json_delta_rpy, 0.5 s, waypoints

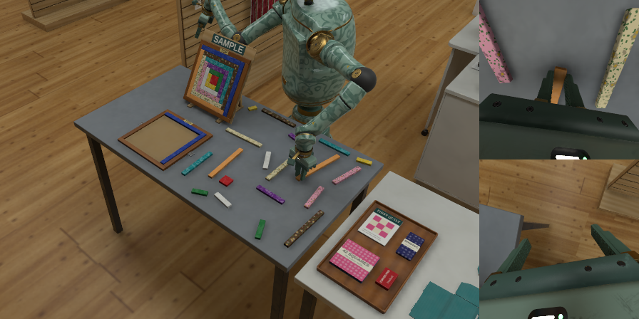R 492 -516 154, 33 -19 -93, -43 -90 3, 110. L 238 573 22, 0 0 -100, 42 -91 0, 20. Base. Camera 754 1830 1313, -15 -73 -67, -98 20 0

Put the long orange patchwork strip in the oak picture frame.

{"right": {"position": {"x": 0.1, "y": -0.4, "z": 0.3}}, "left": {"position": {"x": 39.9, "y": -23.5, "z": 59.9}, "rotation": {"roll": 0.2, "pitch": -0.3, "yaw": 21.6}, "grip": 0.10}}
